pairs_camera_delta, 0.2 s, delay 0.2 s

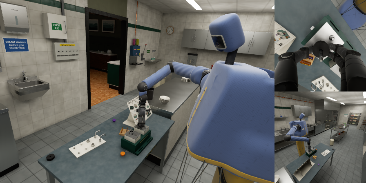R 30 304 1420, -8 94 33, 16 34 -93, 45, tips 0 -34 176, 15 33 177, -15 33 178. Base. Camera 921, 8 -94 -34

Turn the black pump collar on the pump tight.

position x=+1 y=+0 z=+0 rotation rx=-3.8 ry=+41.4 rz=+14.8 grip=-15 thumb thumb_x=+0 thumb_y=+32 thumb_z=-12 index index_x=+0 index_y=-26 index_z=-9 middle middle_x=+0 middle_y=-28 middle_z=-9 | base forward=+0 left=+0 turn_left=+0.0
